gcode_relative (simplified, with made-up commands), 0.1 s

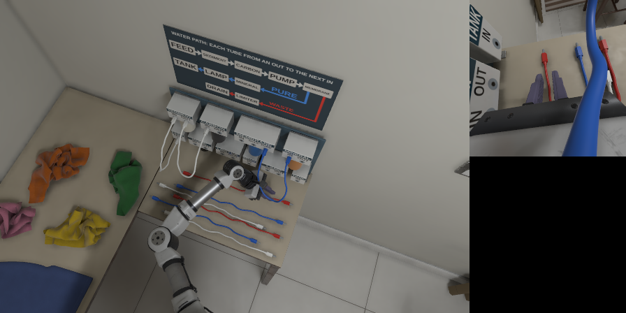R 803 -104 53, -5 -71 -71, -100 7 0, 19. Base. Camera 302 -85 1535, 39 10 -91, 24 -97 -1

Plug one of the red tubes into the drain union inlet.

G4 P0
